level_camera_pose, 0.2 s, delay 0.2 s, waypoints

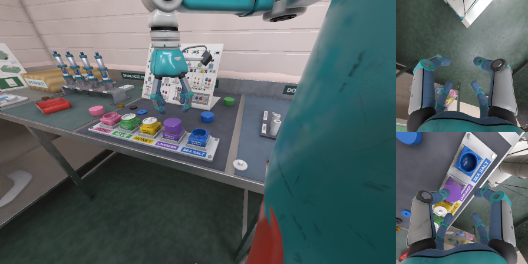R -66 139 331, 0 100 1, -54 1 -84, 60, tips 0 -37 123, 37 0 123, 0 37 123, -37 0 123. L -336 137 -115, -1 100 0, 81 1 -59, 59, tips 0 36 123, 36 0 123, 0 -36 123, -36 0 123. Base. Head -54 34. Camera 274, 0 57 82, 100 0 0
R484535333500600501446501416060t500500500i500500500m500500500r500500500 L416534221499600500581501441059t500500500i500500500m500500500r500500500 B500500500 E500500

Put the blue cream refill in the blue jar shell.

R484535333500600501445501416060i499500500r501500500 L416534221499600500582501442059m500501500 B498500500 E502500
